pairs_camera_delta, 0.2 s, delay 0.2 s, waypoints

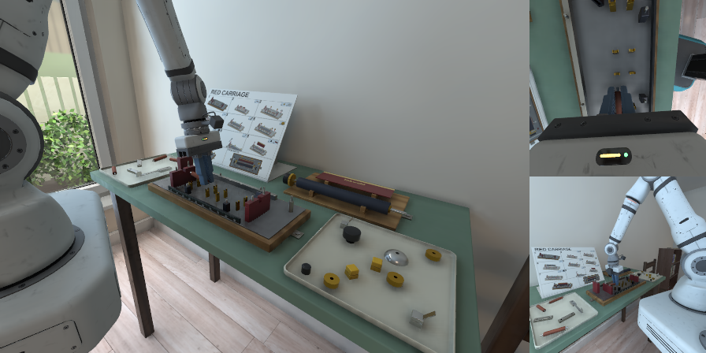R -155 7 648, 13 96 26, -58 28 -76, 11. Base. Camera 307, 4 -93 -37

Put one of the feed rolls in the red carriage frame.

position x=+0 y=-3 z=-1 rotation rx=+0.0 ry=+0.1 rz=+0.1 grip=-10 | base forward=+0 left=+0 turn_left=+0.0
